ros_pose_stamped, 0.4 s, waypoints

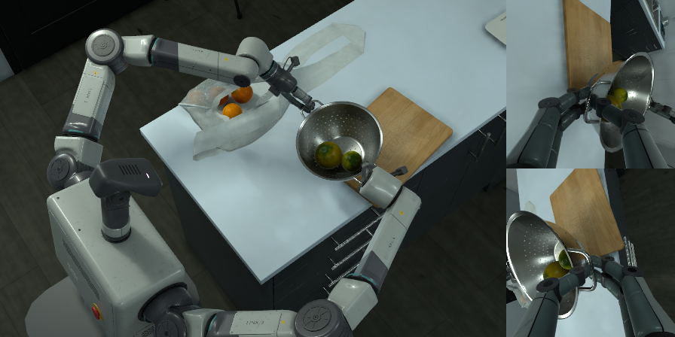R 719 -194 181, 39 42 -82, -10 -87 -49, 0, tips 0 -4 143, 12 5 145, -12 4 145. L 738 90 182, 41 -59 -70, 1 -76 65, 0, tips 0 3 143, 12 -5 145, -12 -3 145. Camera -11 -750 1722, 28 43 -86, 80 -59 -4
right_pose: {position: {x: 0.7194, y: -0.1943, z: 0.1811}, orientation: {x: -0.949, y: 0.099, z: -0.182, w: 0.240}}
right_gripper: {position: 0.0000}
right_thumb: {thumb_x: 0.0000, thumb_y: -0.0038, thumb_z: 0.1428}
right_index: {index_x: 0.0115, index_y: 0.0046, index_z: 0.1450}
right_middle: {middle_x: -0.0115, middle_y: 0.0039, middle_z: 0.1447}
left_pose: {position: {x: 0.7378, y: 0.0897, z: 0.1819}, orientation: {x: 0.918, y: 0.075, z: 0.193, w: 0.339}}
left_gripper: {position: 0.0000}
left_thumb: {thumb_x: 0.0000, thumb_y: 0.0034, thumb_z: 0.1427}
left_index: {index_x: 0.0115, index_y: -0.0048, index_z: 0.1452}
left_middle: {middle_x: -0.0115, middle_y: -0.0034, middle_z: 0.1445}

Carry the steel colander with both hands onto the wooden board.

right_pose: {position: {x: 0.7854, y: -0.1976, z: 0.1768}, orientation: {x: -0.941, y: 0.072, z: -0.176, w: 0.279}}
right_thumb: {thumb_x: 0.0000, thumb_y: 0.0052, thumb_z: 0.1388}
right_index: {index_x: 0.0115, index_y: -0.0019, index_z: 0.1420}
right_middle: {middle_x: -0.0115, middle_y: -0.0020, middle_z: 0.1417}
left_pose: {position: {x: 0.7826, y: 0.0875, z: 0.1779}, orientation: {x: 0.906, y: 0.115, z: 0.205, w: 0.352}}
left_thumb: {thumb_x: 0.0000, thumb_y: -0.0039, thumb_z: 0.1387}
left_index: {index_x: 0.0115, index_y: 0.0030, index_z: 0.1415}
left_middle: {middle_x: -0.0115, middle_y: 0.0028, middle_z: 0.1416}
